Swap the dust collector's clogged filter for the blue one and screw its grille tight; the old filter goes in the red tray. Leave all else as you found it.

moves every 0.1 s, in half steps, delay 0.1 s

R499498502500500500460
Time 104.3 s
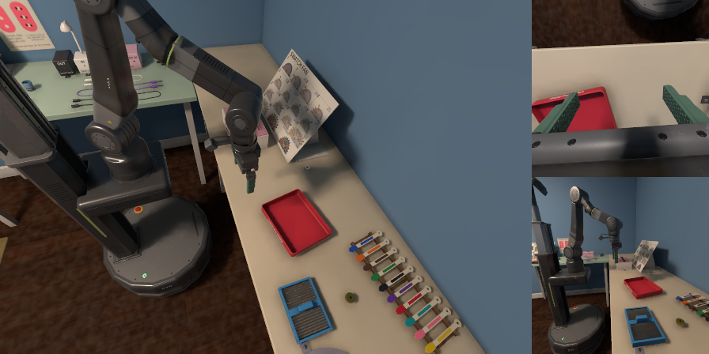C551 R492649369500600500463500593110e422537397

R499498518500502500460
R498498545500508500460
R497498571500512500460
R496500592500514500460
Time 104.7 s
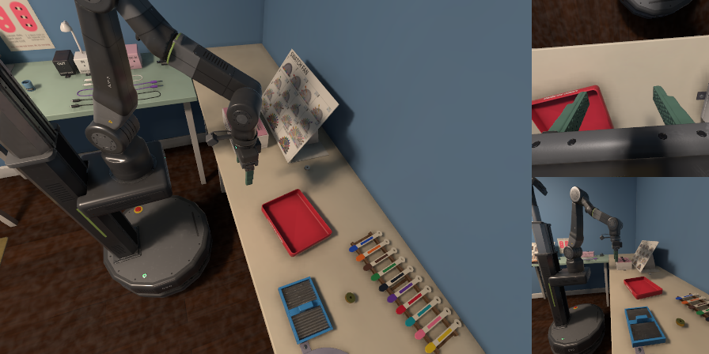C551 R492649377500600500468500595070e420537400

R498500602500516500500
R498498602501516498500
R498498602501516498500
R498498602500516500500
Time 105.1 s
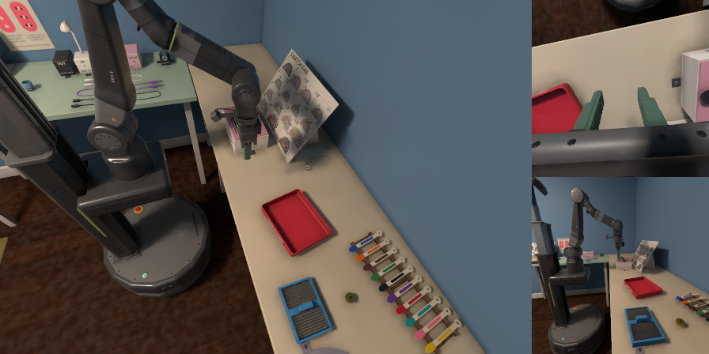C551 R492649400500600500480500598044e418536407

R498498602502516501500
R498498602502516501500
R498498602500516500500
R498498602501516498500
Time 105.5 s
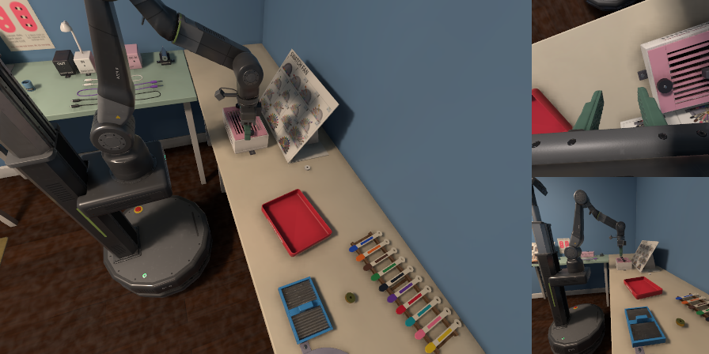C551 R492649420500600499491501600044e417536412

R498498589503514499500
R498498568503510499500
R498500540502506501500
R498500515
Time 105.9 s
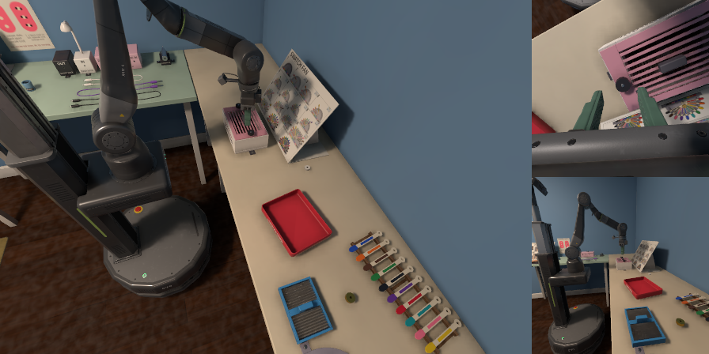C551 R492649438500600500500500600044e418537419

hold
R498498499
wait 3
R498498499
hold
hold
R498500499500506500500
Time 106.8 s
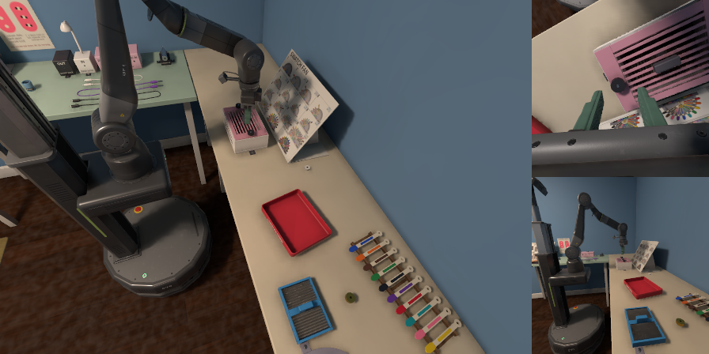C551 R492649439500600500500500600044e419537420

R499504497500532500500
R502512497501562498500
R504518497499588497500
R504520497500606500500
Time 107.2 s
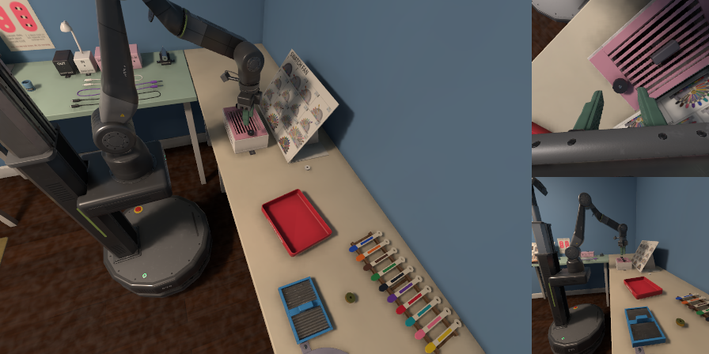C551 R493651438501600500543500590044e420538420

R504522497500612500500
R505522496500614500500
R505520496500614500500
R504522497501612498500
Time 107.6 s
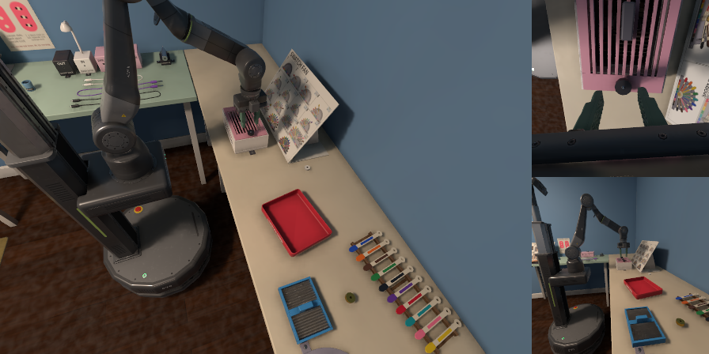C551 R494656438500600500593500536044e423539421

R504522497501612498500
R502522497500612500500
R502520497500606500500
R501520498500594500500
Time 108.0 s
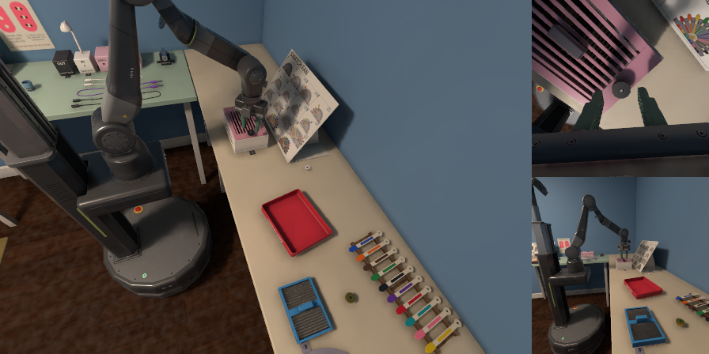C551 R495662437500600500584500445044e427541423

R500524500500558500500
R498526499501520498500
R498516499
hold
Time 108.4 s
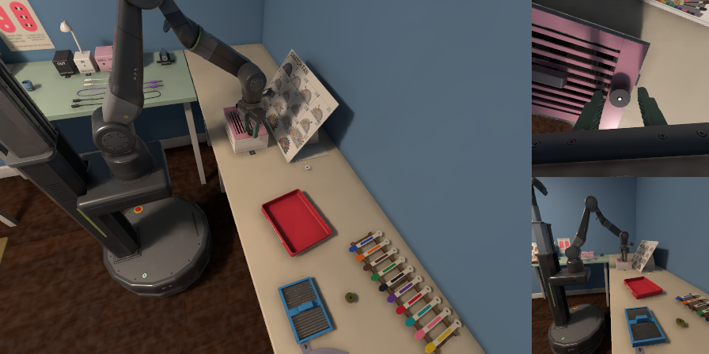C551 R495667437500600500566500425044e430543424

hold
R497498501500500500460
R497498501500500500460
R498498499500500500460
hold
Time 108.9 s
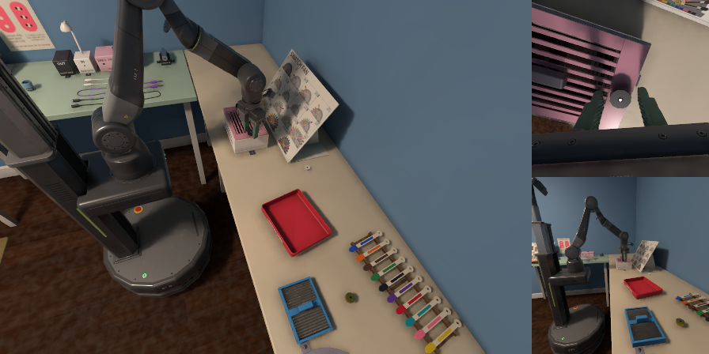C551 R495666437500600500567500425044e430543424

R498500499500500500462
hold
R498500499500492500500
R498498499500450500500
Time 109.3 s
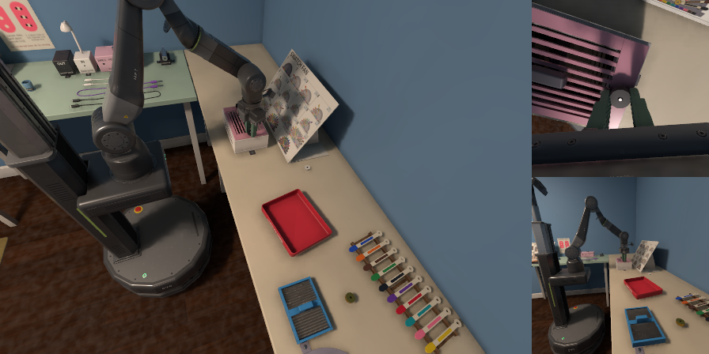C551 R495666437500600500567500426024e430543424

R498498499500406500500
R498496499500386500500
R498496499500384500500
R498494499500384500500
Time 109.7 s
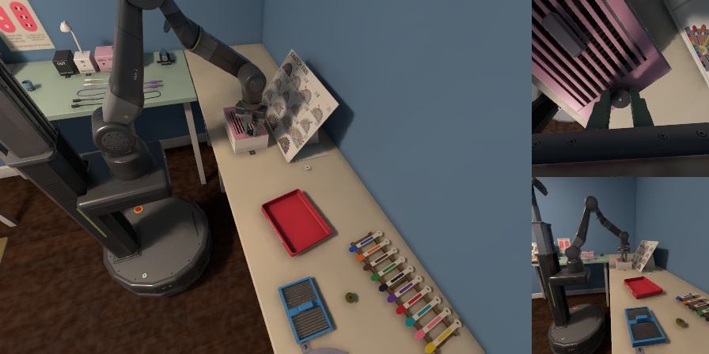C551 R495666437500600500600500498024e430543424

R498494499500384500500
R497492501500384500500
R497492501500382500500
R497492501500382500500
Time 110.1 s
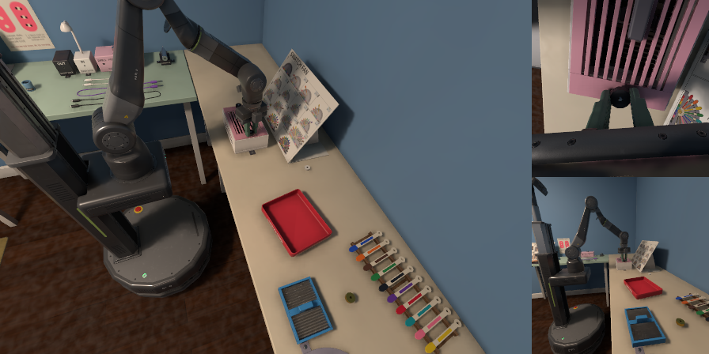C551 R495666437500600500564500577024e430543424

R497492501500384500500
R497492498500384500500
R497492498500384500500
R497492498500384500500
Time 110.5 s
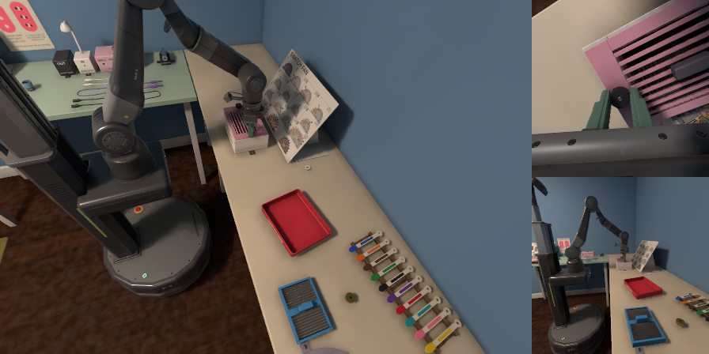C551 R495666437500600500492500600024e430543424

R497492498500384500500
R497492498500384500500
R497492498500384500500
R497492498500382500500
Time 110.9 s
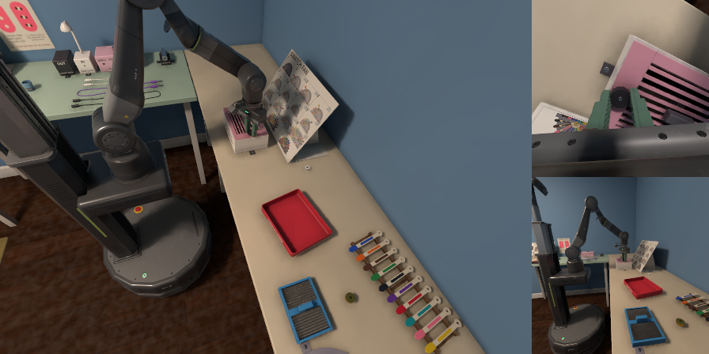C551 R495666438500600500412500547024e430543424

R497492498500382500500
R497492498500384500500
R498492499500384500500
R498492499500384500500
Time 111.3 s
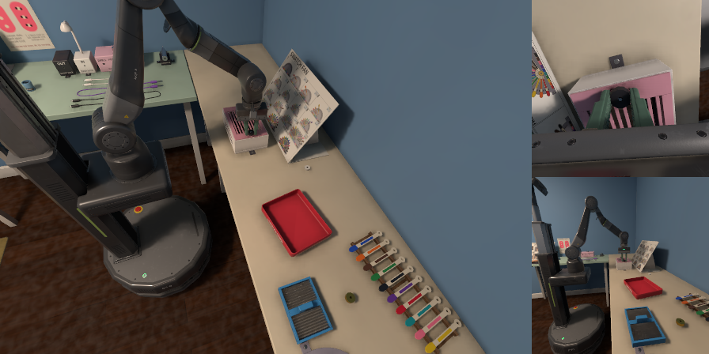C551 R495666438500600500408500460024e430543424

R498492499500384500500
R498492499500384500500
R498492499500384500500
R498492499500384500500
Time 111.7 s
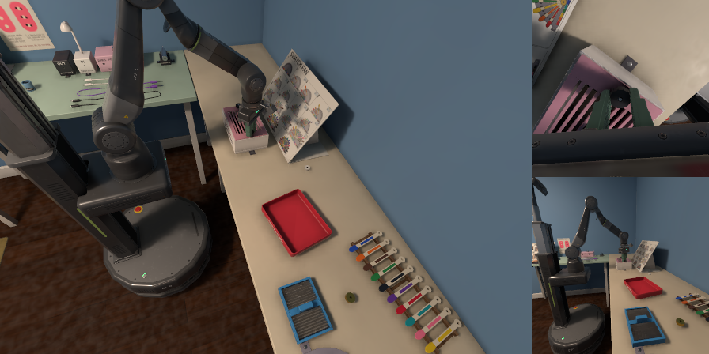C551 R495666437500600500463500407024e430543424

R498492499500392500500
R498492499500432500500
R498492499500476500500
hold
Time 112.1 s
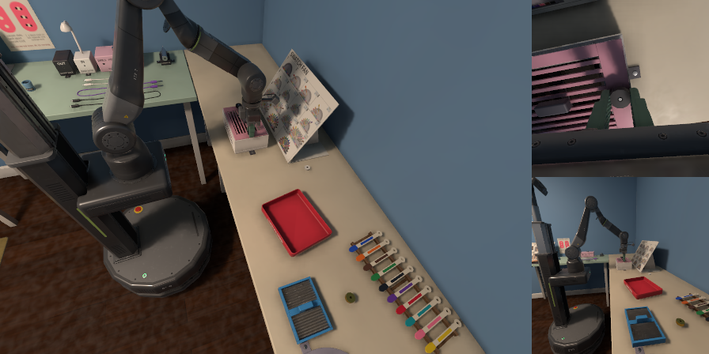C551 R495666437500600500525500403024e430543424

hold
R498492499500500500513
hold
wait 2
R498500499500508500500
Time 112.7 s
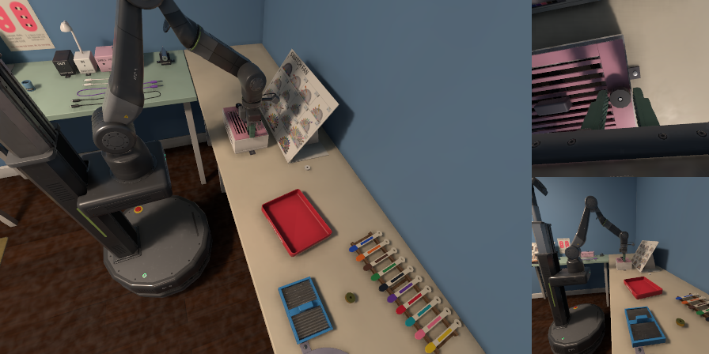C551 R495665437500600500526500403037e429542424

R498504499500548500500
R498504499500590500500
R498502499500608500500
R498502499500612500500
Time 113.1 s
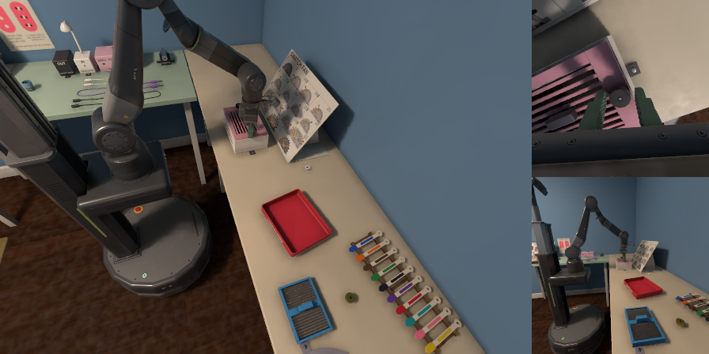C551 R495666437500600500479500402037e430543424

R497500501500612500500
R497500501500612500500
R498498499500612500500
R498498499500610500500
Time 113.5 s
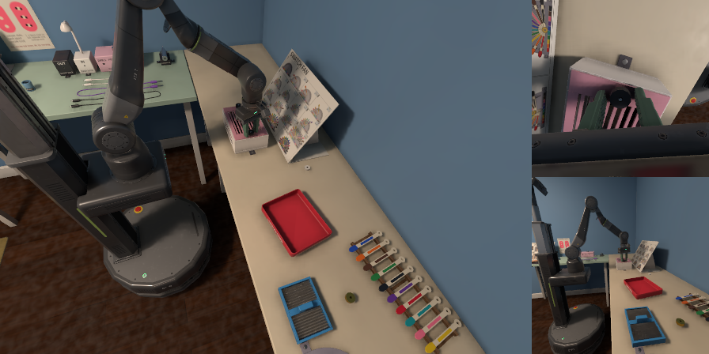C551 R495666438500600500412500452037e430543424

R498498499500610500500
R498498499500612500500
R498498499500612500500
R498498499500612500500
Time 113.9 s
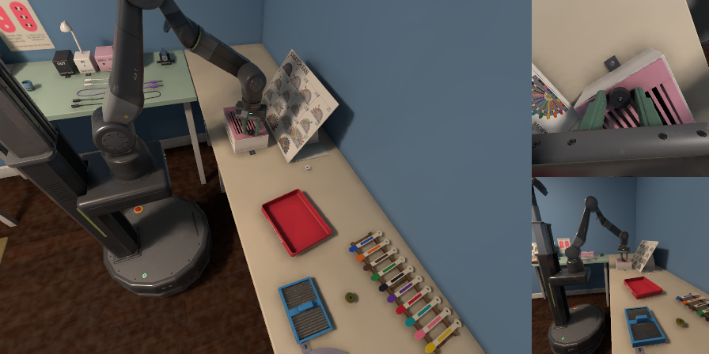C551 R495666437500600500406500535037e430543424

R498498499500612500500
R498498499500610500500
R498500499501610498500
R498500499501612498500
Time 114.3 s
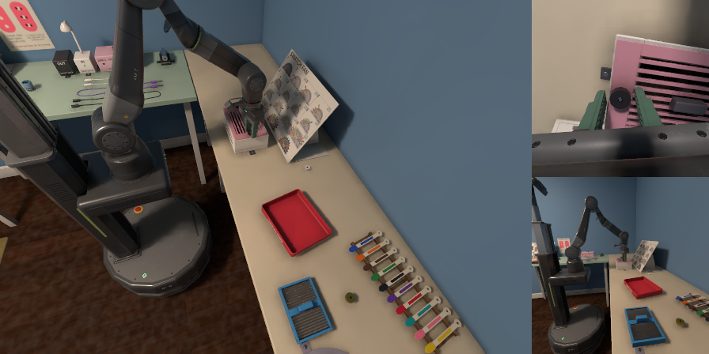C551 R495666437500600500464500593037e430543424

R498498499500612500500
R498498499500612500500
R498498499500612500500
R497498501500610500500
